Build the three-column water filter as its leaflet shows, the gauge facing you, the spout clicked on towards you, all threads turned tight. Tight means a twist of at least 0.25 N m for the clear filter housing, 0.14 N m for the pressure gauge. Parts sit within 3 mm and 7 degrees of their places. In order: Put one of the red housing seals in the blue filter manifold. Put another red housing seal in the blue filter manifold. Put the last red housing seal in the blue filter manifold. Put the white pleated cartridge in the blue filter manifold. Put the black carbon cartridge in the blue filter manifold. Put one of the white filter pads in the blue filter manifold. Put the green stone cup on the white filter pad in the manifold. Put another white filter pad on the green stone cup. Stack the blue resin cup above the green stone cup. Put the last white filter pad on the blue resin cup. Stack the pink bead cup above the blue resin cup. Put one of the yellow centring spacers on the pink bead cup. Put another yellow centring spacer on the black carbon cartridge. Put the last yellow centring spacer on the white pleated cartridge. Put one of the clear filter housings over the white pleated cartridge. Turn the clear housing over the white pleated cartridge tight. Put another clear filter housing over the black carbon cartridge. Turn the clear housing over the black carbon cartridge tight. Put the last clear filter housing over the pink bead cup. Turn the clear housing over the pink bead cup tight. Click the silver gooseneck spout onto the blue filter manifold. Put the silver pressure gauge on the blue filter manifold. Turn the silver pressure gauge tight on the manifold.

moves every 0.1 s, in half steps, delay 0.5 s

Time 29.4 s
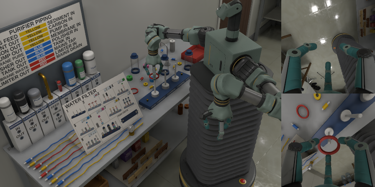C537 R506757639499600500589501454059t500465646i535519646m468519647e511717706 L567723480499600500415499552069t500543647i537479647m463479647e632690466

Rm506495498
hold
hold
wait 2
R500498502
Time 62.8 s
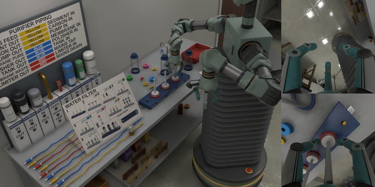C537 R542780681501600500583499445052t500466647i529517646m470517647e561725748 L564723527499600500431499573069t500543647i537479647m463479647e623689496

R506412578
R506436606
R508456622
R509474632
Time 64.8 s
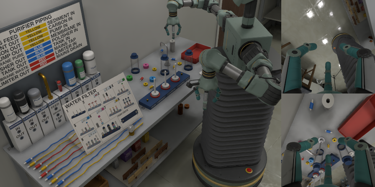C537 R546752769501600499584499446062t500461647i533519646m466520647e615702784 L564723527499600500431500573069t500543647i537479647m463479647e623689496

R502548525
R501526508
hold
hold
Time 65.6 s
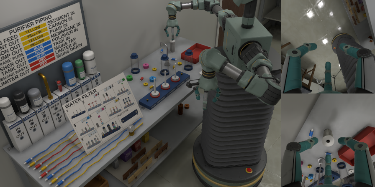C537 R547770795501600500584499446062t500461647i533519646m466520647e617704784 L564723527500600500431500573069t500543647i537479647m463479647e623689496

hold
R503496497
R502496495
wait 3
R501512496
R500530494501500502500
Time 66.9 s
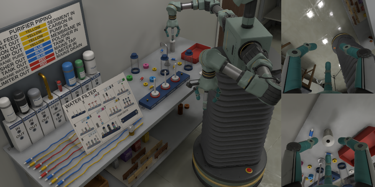C537 R547770794500600500584500446062t500461647i533519646m466520647e617704784 L564723527499600500431500573069t500543647i537479647m463479647e623689496

hold
hold
hold
Rt500509500i493496500m507496500
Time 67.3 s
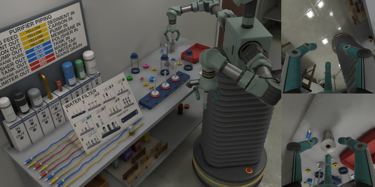C537 R547780794500600500584500446062t500461647i533519646m466520647e616706784 L564723527500600500431500573069t500543647i537479647m463479647e623689496

Rt500512500i490494500m510494500
Rt500512500i490494500m510494500
Rt500505500i491495500m509495500
Rt500502500i499499500m505497500
Rt500502499i499499499m501499499
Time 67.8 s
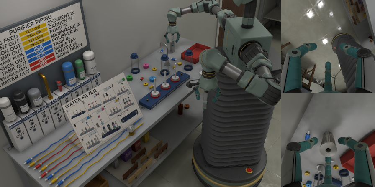C537 R547782794500600500584500446062t500461647i533519646m466520647e616706784 L564723527499600500431500573069t500543647i537479647m463479647e623689496

Rt500508498i493495497m507496497
Rt500512495i486492494m512493494
R501486497t500511496i487492495m511494495
R501464497
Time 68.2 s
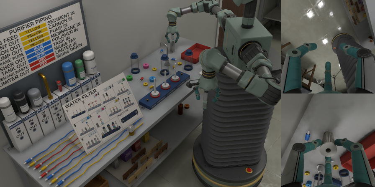C537 R547782794500600500584500446040t500472647i524515647m476514647e616706784 L564723527499600500431500573069t500543647i537479647m463479647e623689496

R497434492t500509497
R493404486i489492495
R487386475
R481380462
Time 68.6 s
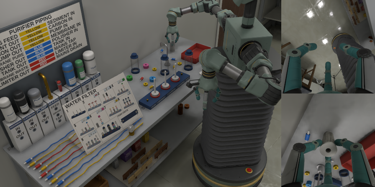C537 R547782794500600500584500446037t500474646i524514646m477513646e616706784 L564723527500600500431500573069t500543647i537479647m463479647e623689496

R473384446t500510496i487491494m512493495
R464390432t500512496i485490494m514492494
R458400421t500513495i484490493m516491493e438482485 Le498500501
R457410411
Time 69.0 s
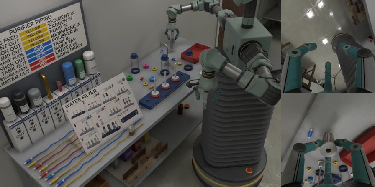C537 R546770792499600500584501446037t500474646i524514646m478513646e617704784 L564723527500600500431500573069t500543647i537479647m463479647e623689496

R454420404
R454430395t500509497i489493496m510495496
R452438392
R453446387
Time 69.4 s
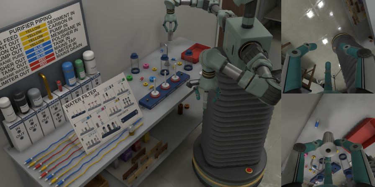C537 R541749782499600500584501446036t500474646i523514646m478513646e609702783 L564723527499600500431500573069t500543647i537479647m463479647e622689496

R456454384e420464458
R457460381e421464453
R459464381e423462448
R460468378
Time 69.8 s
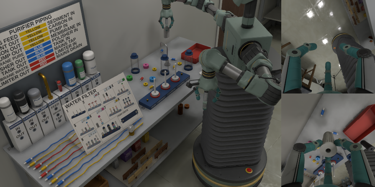C537 R532736765499600500584501446036t500474646i523514646m478513646e596698778 L564723527500600500431500573069t500543647i537479647m463479647e623689496

R462474376
R466478374
R467480374
R471482372e429480423
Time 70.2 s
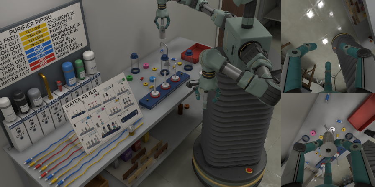C537 R523728743500600501584501446037t500474646i524514646m478513646e582691770 L564723527500600500431500573069t500543647i537479647m463479647e623689496

R473484372
R476488373
R479490372
R481494371
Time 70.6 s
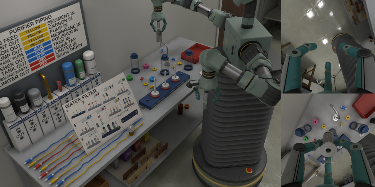C537 R516723721500600501584501446037t500474646i524514646m478513646e568687758 L564723527499600500431500573069t500543647i537479647m463479647e623689496

R483496370
R485500370498500501500
R490504370
R492512372
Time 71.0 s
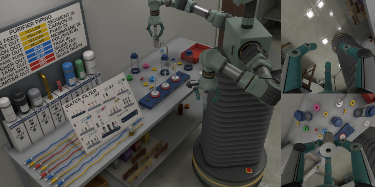C537 R511721700500600501584501446037t500474646i524514646m478513646e559685747 L564723527499600500431500573069t500543647i537479647m463479647e623689496

R495522375
R498534378
R501548392e478540404
R502562413e481554420
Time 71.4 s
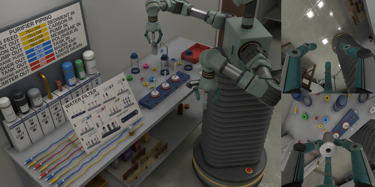C537 R507721673500600500584500446037t500474646i524514646m478513646e547683724 L564723527500600500431500573069t500543647i537479647m463479647e623689496

R501564442
R502556470
R503538490
R504518499
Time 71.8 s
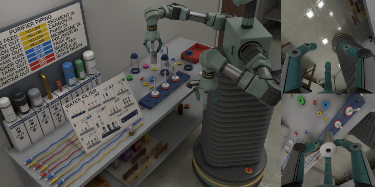C537 R506726649500600500584500446037t500474646i524514646m478513646e541687705 L564723527499600500431499573069t500543647i537479647m463479647e623689496

hold
hold
hold
hold
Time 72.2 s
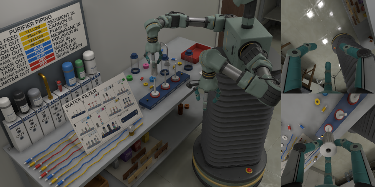C537 R506737639500600500584500446037t500474646i524514646m478513646e540696699 L564723527500600500431499573069t500543647i537479647m463479647e623689496

hold
hold
hold
hold
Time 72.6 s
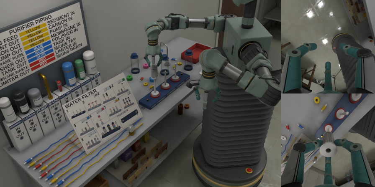C537 R506739638500600500584500446037t500474646i524514646m478513646e540696699 L564723527499600500431499573069t500543647i537479647m463479647e623689496

R504498505
R503498508
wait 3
R504506501504500501500
R504516501506500500500
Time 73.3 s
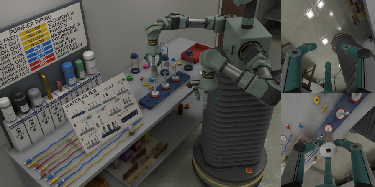C537 R506739639500600500584500446037t500474646i524514646m478513646e540696699 L564723527499600500431499573069t500543647i537479647m463479647e623689496

R504526501
R503532501
R501544504
R501558504
R501578504
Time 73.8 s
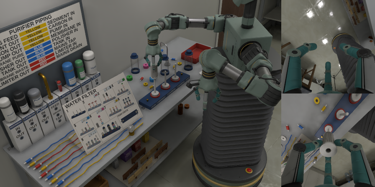C537 R506740639500600501584501446037t500474646i524514646m478513646e539697698 L564723527499600500431499573069t500543647i537479647m463479647e623689496

R503592503
R503592503
R503578503i488491494m511495496
R503556503t500511496i487490494m513494495
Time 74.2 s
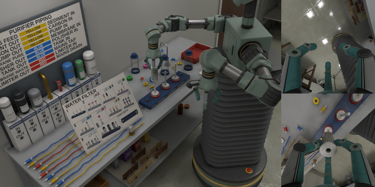C537 R506747639500600503584502446037t500474646i524514646m478513646e539702699 L564723527499600500431499573069t500543647i537479647m463479647e623689496

R503534503t500510496i488491494m511495496
R503516503t500511496i487491494m513494495
Rt500512495i485490493m515493494
Rt500513495i484489493m515492494
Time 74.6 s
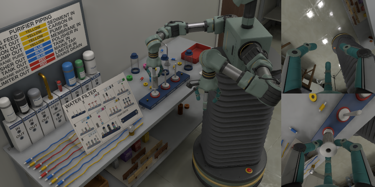C537 R506763639500600503584501446037t500474646i523514646m478513646e540713699 L564723527500600500431499573069t500543647i537479647m463479647e623689496

hold
hold
Rt500506498i492495497m508496498
R501498504t500500499i500500501m501500500
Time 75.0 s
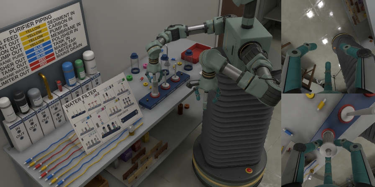C537 R506770639500600503584502446036t500475646i523514646m478513646e540716699 L564723527500600500431499573069t500543647i537479647m463479647e623689496

Rt500498500i501501500m499501500
Rt500497500i502501500m498501500
Rt500496500i503502499m497502499
Rt500492500i507504500m493504500
Rt500490500i509504500m490506500
R503496501m492504500
Ri504502500m496502500
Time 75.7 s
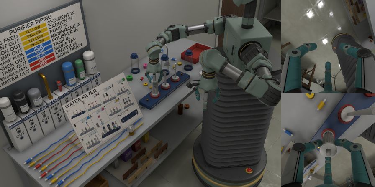C537 R506770639500600503584502446040t500472646i525515647m476514646e540716699 L564723527499600500431499573069t500543647i537479647m463479647e623689496

hold
hold
R503496501
R503484501
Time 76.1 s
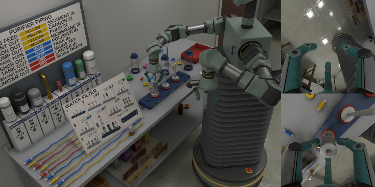C537 R506770639500600503584502446056t500464646i531518646m469518646e540716699 L564723527500600500431500573069t500543647i537479647m463479647e623689496

R503466503
R504444505
R505430513
R507426532500502500500
R509436558500504500500
R515454588500506500500
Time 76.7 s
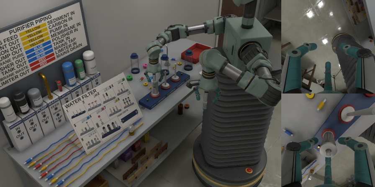C537 R506768639500600503584502446062t500461646i534519646m466519646e540715699 L564723527500600500431499573069t500543647i537479647m463479647e623689496

R519472612500508500500
R522484626500512500500
R523490629500514500500
R523494629499514498500
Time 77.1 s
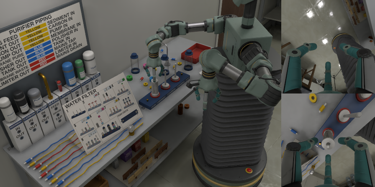C537 R506758641500600503584502446062t500461646i534519646m466519646e540708701 L564723527499600500431499573069t500543647i537479647m463479647e623689496

R522494628499512498500
R521498624502512499500
R520502616502510499500
R517510593502508499500
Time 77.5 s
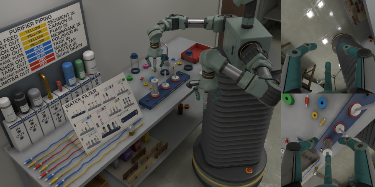C537 R509752659499600503581502442062t500461646i534519646m466519646e543705719 L564723527499600500431499573069t500543647i537479647m463479647e623689496

R512516566
R506516536
R503510516
R503502503500500500500
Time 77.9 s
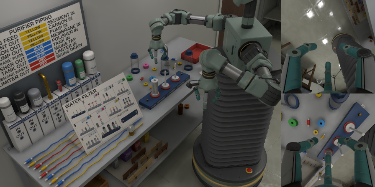C537 R513751685500600503576502435062t500461646i534519646m466519646e553705743 L564723527499600500431499573069t500543647i537479647m463479647e623689496

R503498501
hold
hold
B499502497
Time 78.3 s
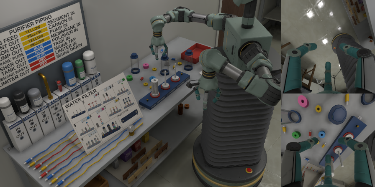C537 R515754696500600503574502433062t500461646i534519646m466519646e558706749 L564723527499600500431499573069t500543647i537479647m463479647e623689496

B497508487
B495516472
B492524457
B490531446
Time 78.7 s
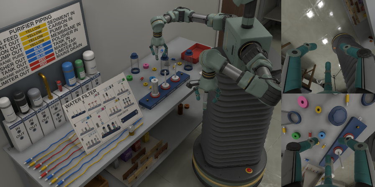C537 R515754696500600503574502433062t500461646i534519646m466519646e558706749 L564723527500600500431499573069t500543647i537479647m463479647e623689496

B488537436
B488541429
R501498497 B487543425
B487543425
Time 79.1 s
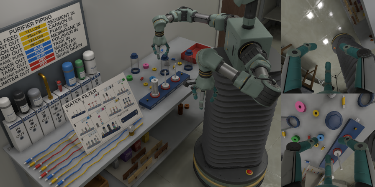C537 R521755701500600503569502427062t500461646i534519646m466519646e569706750 L558723528500600500437500578069t500543647i537479647m463479647e615689492

B488542428
B489538434
B490533443
B492526455
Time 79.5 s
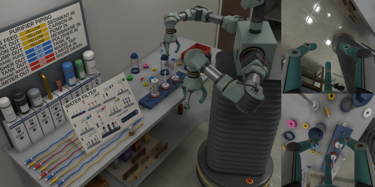C537 R542754706501600503553502415062t500461646i534519646m466519646e597706746 L543723530499600500454499589069t500543647i537479647m463479647e591689485

B494518468
B496509483
hold
hold
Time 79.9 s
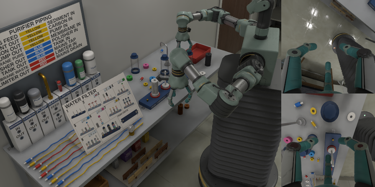C537 R561754708501600503535502407062t500461646i534519646m466519646e624706737 L528723535500600501472499596069t500543647i537479647m463479647e567689482

hold
hold
hold
hold
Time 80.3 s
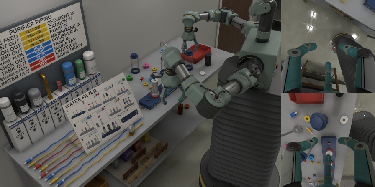C537 R568754709502600503530502405062t500461646i534519646m466519646e632706733 L524723538500600500478500598069t500543647i537479647m463479647e559689482

hold
hold
R503496503
R509484505
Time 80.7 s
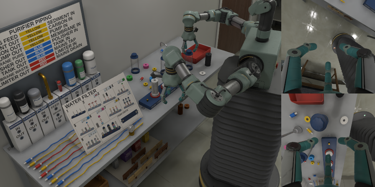C537 R568755709502600503530502405062t500461646i534519646m466519646e632706733 L524723539500600500478500597069t500543647i537479647m463479647e560689482

R518470507
R537470519500496500500
R556482533499494502500
R580502548499492502500
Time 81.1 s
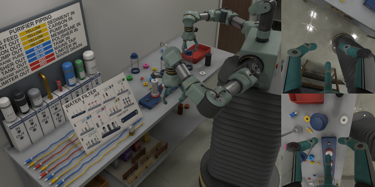C537 R567754709502600503530502405062t500461646i534519646m466519646e631706733 L524723538500600500478499597069t500543647i537479647m463479647e560689482

R595518558497488500500
R604530563497486500500
R605534564497484500500
R605536562497486500500
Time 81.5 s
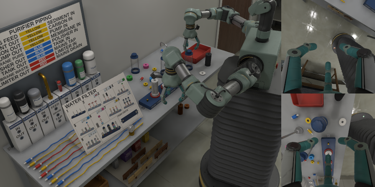C537 R573750712501600503532502405062t500461646i534519646m466519646e637703735 L524723538500600501478499597069t500543647i537479647m463479647e560689482

R602540559499486502500
R589550550499490502500
R570556542499492502500
R544552525
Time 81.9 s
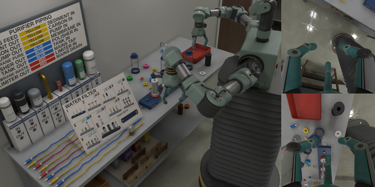C537 R590755723501600501539501408062t500461646i534519646m466519646e658705739 L525723538500600500478499597069t500543647i537479647m463479647e560689482

R522542514
R507524504
hold
hold
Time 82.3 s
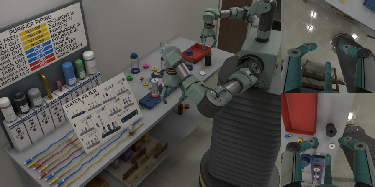C537 R607764733500600500546500411062t500461646i534519646m466519646e677708739 L525723538500600500478499597069t500543647i537479647m463479647e560689482

hold
hold
hold
hold
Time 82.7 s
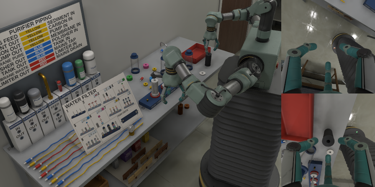C537 R609770734500600500546500411062t500461646i534519646m466519646e680709739 L524723539500600500478500597069t500543647i537479647m463479647e559689482

hold
hold
R500498497
hold
R500498497
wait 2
R501512498
